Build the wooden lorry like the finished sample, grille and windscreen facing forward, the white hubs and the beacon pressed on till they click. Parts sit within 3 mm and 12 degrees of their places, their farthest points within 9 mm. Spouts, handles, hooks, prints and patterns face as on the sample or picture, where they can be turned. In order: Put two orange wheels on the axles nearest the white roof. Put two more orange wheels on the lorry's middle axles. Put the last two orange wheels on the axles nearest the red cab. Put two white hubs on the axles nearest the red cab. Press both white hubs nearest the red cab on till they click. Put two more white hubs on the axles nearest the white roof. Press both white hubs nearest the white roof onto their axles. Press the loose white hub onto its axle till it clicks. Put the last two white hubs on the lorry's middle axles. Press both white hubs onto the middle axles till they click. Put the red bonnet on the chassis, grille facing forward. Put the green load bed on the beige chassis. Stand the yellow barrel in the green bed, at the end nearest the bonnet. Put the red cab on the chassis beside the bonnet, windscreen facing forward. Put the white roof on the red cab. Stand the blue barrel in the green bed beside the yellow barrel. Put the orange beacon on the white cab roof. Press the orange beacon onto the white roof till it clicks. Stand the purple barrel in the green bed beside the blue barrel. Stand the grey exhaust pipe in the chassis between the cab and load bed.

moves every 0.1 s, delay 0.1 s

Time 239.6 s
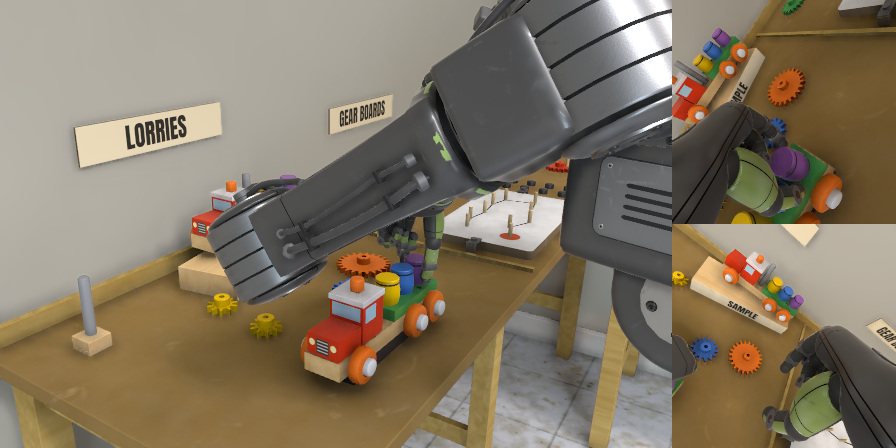C519 R537546489501600499419501558027t515518624i515576626m506543574r490541566l479539560e629513496 L524588460500600500543500410026t515482624i515424625m506457573r490460564l479461557e480551384

L489476496500498500500r500500502l500500502
L475474493499495500500
L460480491500494500500e479485483
L448489488500493500500e476486473
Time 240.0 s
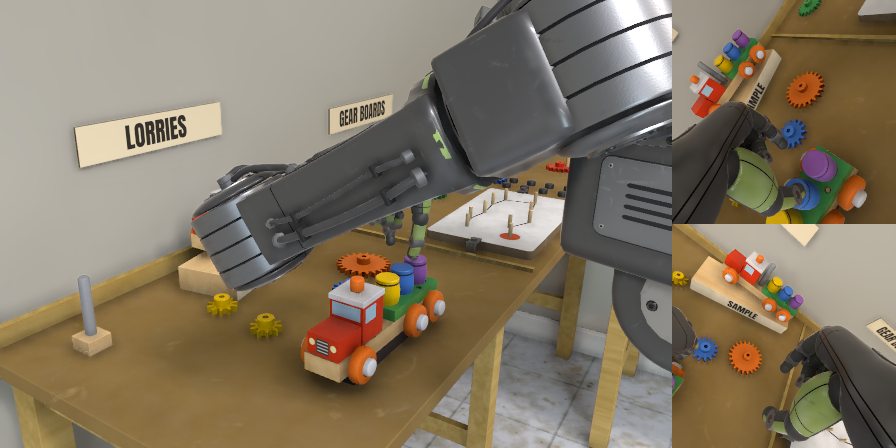C519 R537546489501600499419501558027t515518624i515576626m506543574r490541566l479539560e629513496 L514579458500600500548500412027t515482624i515424625m506457574r490460566l479461559e474545381

L443496487500492500500e478490468
L443499487500491500500e481491467
L444500487500491500500
L444501488500492500500
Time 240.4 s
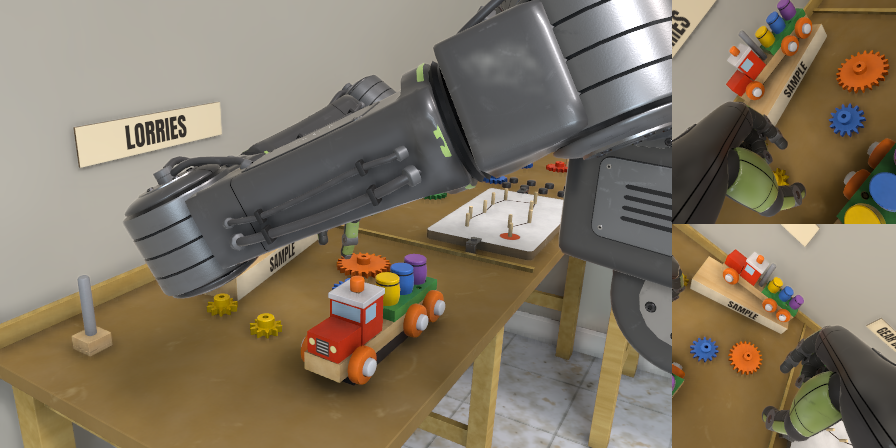C519 R537546489501600500419501558027t515518624i515576626m506543574r490541566l479539560e629513496 L488578453500600499559499419027t515482624i515424625m506457574r490460566l479461559e466541366

L446504488500492500500
L450504488500493500500
L470502492500496501500
L490500497500498501500
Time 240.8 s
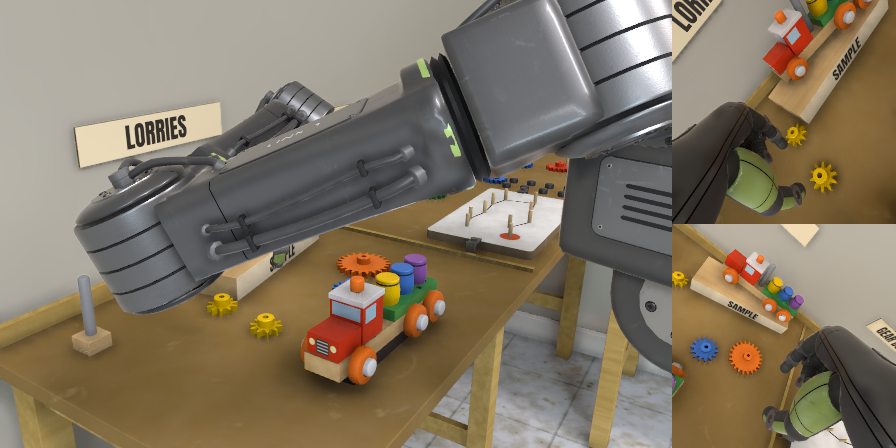C519 R537546489501600500419501558027t515518624i515576626m506543574r490541566l479539560e629513496 L469580448501600499566499425027t515482624i515424625m506457574r490460566l479461559e463539357

hold
L502498500
hold
hold
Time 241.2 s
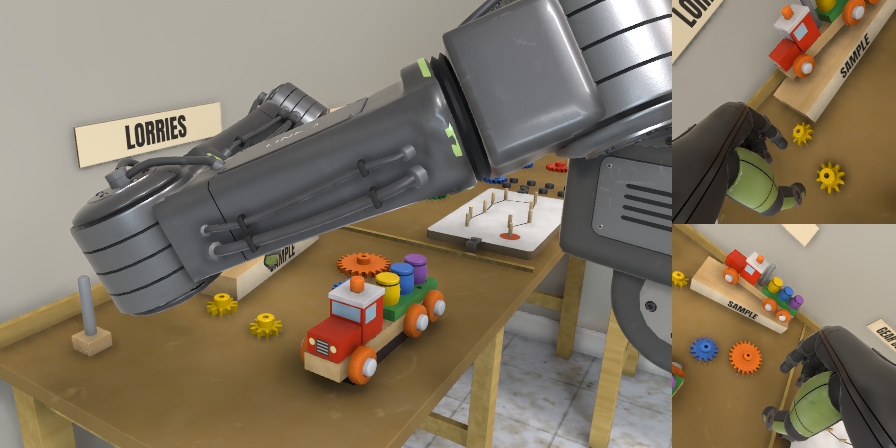C519 R537546489501600500419501558027t515518624i515576626m506543574r490541566l479539560e629513496 L469580448500600499567499426027t515482624i515424625m506457574r490460566l479461559e463539357

L501499499
L502499500
hold
hold
hold
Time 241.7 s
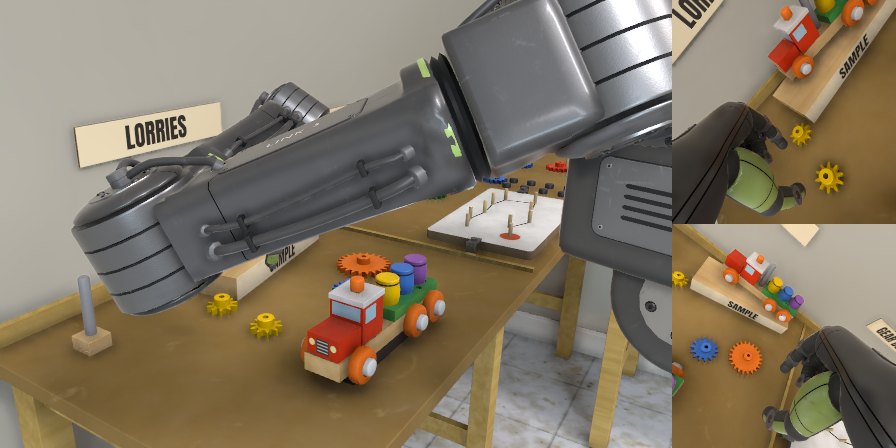C519 R537546489501600500419501558027t515518624i515576626m506543574r490541566l479539560e629513496 L469580449500600499567499426027t515482624i515424625m506457574r490460566l479461559e463539357

Lt500501500i500498500m500500501
Lt500507501i501491501m499499512
Lt500517501i504483501m498487533
Lt501525499i507475499m499458546
Lt501522498i506483499m501445536
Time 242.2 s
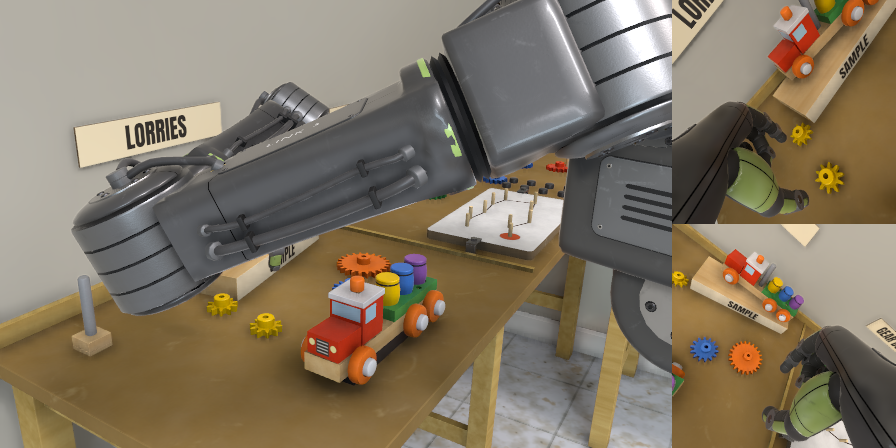C519 R537546489501600500419501558027t515518624i515576626m506543574r490541566l479539560e629513496 L469580449500600499567499426059t515498625i519406627m504443609r490460566l479461559e463539357

Li505488498m502455517
Lm502474503
Lm500489499
Lt500501500
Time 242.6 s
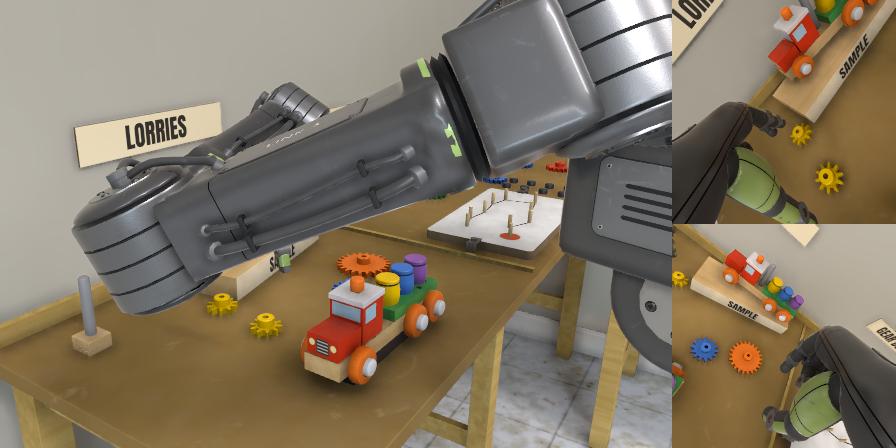C519 R537546489501600500419501558027t515518624i515576626m506543574r490541566l479539560e629513496 L469580449500600499567499426096t515512623i524396625m506395626r490460566l479461559e463539357

hold
L489496496500498500500t500489501i500512501m500512500
L469491492500494500500t500487501
L453487489501491500500t500486501i500511500m500512500e493486488
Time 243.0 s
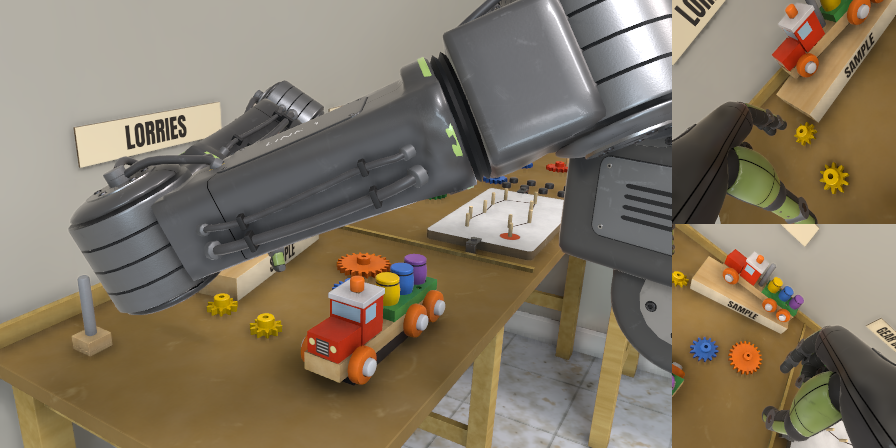C519 R537546489501600499419501558027t515518624i515576626m506543574r490541566l479539560e629513496 L463578447500600499570499428085t515505624i524406626m506403625r490460566l479461559e462538355

L446486488501490500500i500509499m500512500e492483488
L443486487500489500500i500510499m500512500e494487492
L444487487500489500500t500497498i500511500m500512500e496490495
L444489488500489501500t500491499i500512500m500512500
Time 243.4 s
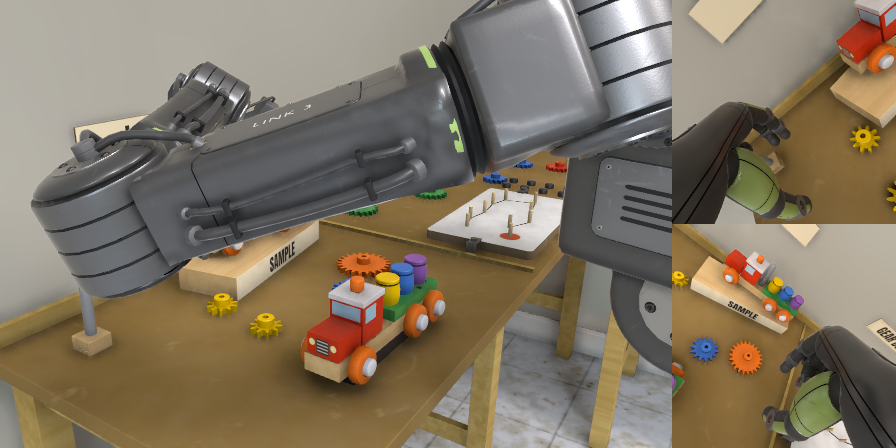C519 R537546489501600500419501558027t515518624i515576626m506543574r490541566l479539560e629513496 L438573442501600499580499440062t515495625i524418625m506418625r490460566l479461559e459532351

L443491488500489501500t500489500i500512500m500512500
L450500488500490500500t500488500i500505500m500505500
L461513491500491501500t500489500i500505500m500505500
L476516494500494501500t500501500i500501500m500501500
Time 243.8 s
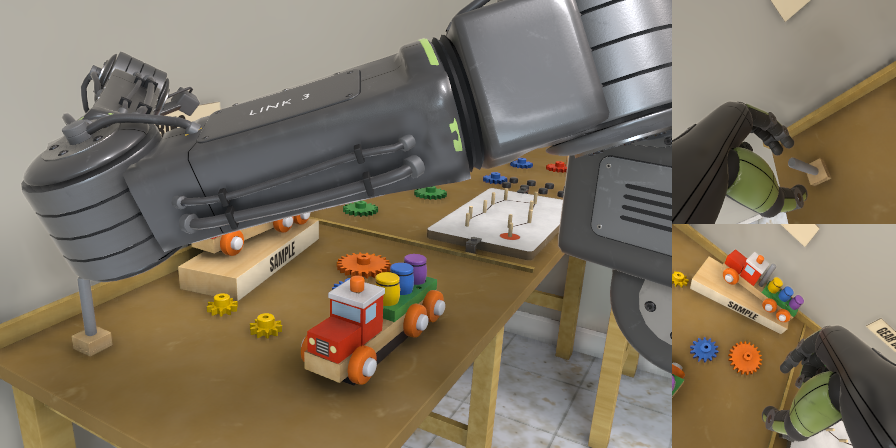C519 R537546489501600500419501558027t515518624i515576626m506543574r490541566l479539560e629513496 L416573437501600499588499453038t515481624i524428625m506428625r490460566l479461559e459530352

L491508497t500498499i500505499m500505499r500500499l500500499
L500501499t500496500i500501500m500502500r500500501l501500500
Lt500495500r500500501
Lt500496500l500500501
